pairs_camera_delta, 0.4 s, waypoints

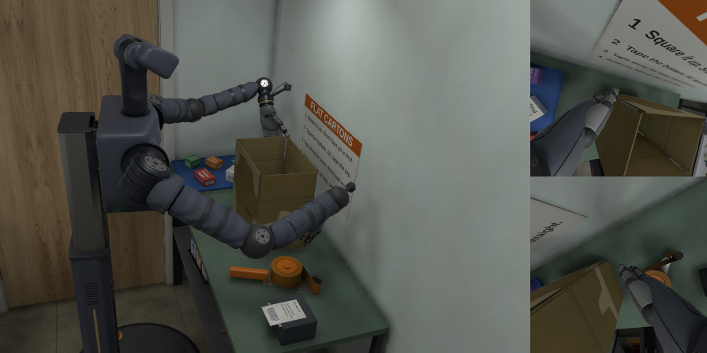R 119 122 1680, -68 -15 72, 24 88 40, 29, tips 55 104 74, 27 143 96, 5 153 102, -17 145 97, -39 119 90. L 26 -162 1949, -11 71 -69, -39 -67 -63, 28, tips 55 -104 74, 27 -140 101, 5 -153 103, -17 -145 97, -39 -120 88. Base. Camera 1153, 8 -86 -50

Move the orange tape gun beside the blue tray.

R: position x=-6 y=+19 z=-2 rotation rx=+2.3 ry=-2.7 rz=-12.0 grip=-1 thumb thumb_x=+0 thumb_y=+1 thumb_z=+0 index index_x=+0 index_y=+0 index_z=+0 middle middle_x=+0 middle_y=+0 middle_z=+0 ring ring_x=+0 ring_y=+0 ring_z=+0 little little_x=-1 little_y=+4 little_z=-5 | L: position x=+5 y=-7 z=-4 rotation rx=+2.9 ry=+16.1 rz=-4.8 grip=-1 thumb thumb_x=+0 thumb_y=+0 thumb_z=+0 index index_x=+1 index_y=-3 index_z=-4 middle middle_x=+0 middle_y=+0 middle_z=+0 ring ring_x=+0 ring_y=+0 ring_z=+0 little little_x=-1 little_y=-2 little_z=-3 | base forward=+0 left=+0 turn_left=+0.0
